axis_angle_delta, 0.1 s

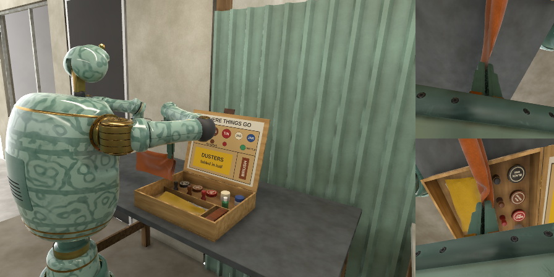R 460 -43 212, 1 1 -100, 100 9 1, 3. L 434 178 210, 1 1 -100, -100 -10 -1, 3. Base. Camera -371 -969 599, 74 63 -23, 65 -76 4

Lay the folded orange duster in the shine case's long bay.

right position: -0.4 -3.6 0.3; rotation: -0.53 0.85 -0.03 0.4; gripper: 0.0
left position: -0.4 -3.6 0.3; rotation: -0.94 0.25 -0.25 0.2; gripper: 0.0
